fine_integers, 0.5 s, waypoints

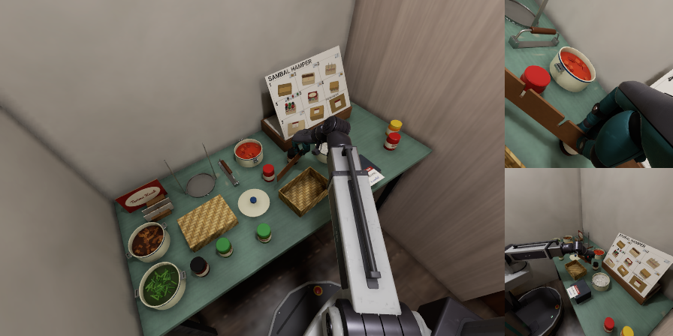R 526 -399 128, 8 -4 -100, 100 6 8, 0, tips 15 40 122, 24 55 121, 6 54 123, -8 29 68, -17 31 61. Base. Camera 164 157 847, 49 -40 -77, -72 -69 -11
52636,-39914,12838,20950,22224,385,0,1478,4001,12172,2354,5478,12107,638,5448,12295,-778,2914,6843,-1673,3084,6058,0,0,0

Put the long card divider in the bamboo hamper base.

52359,-40804,12679,20910,22275,337,48,1521,4590,11957,2297,5204,12023,567,5078,12095,-803,2926,6737,-1615,3097,6218,12,8,1
